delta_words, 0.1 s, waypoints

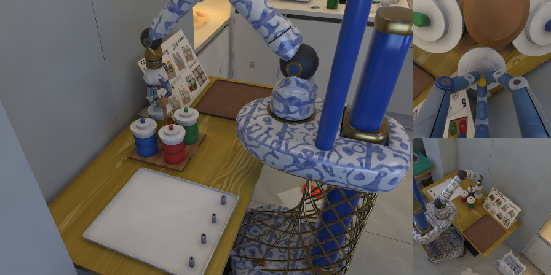R -196 666 1123, 0 100 1, -100 0 5, 10, tips 0 -13 146, 12 7 146, -11 6 147. Base. Camera 1558, -1 60 80, 100 1 0

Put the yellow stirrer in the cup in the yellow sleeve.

R down 8 tipaway 0 close 10t500506497i492495496m508496496 B500500500
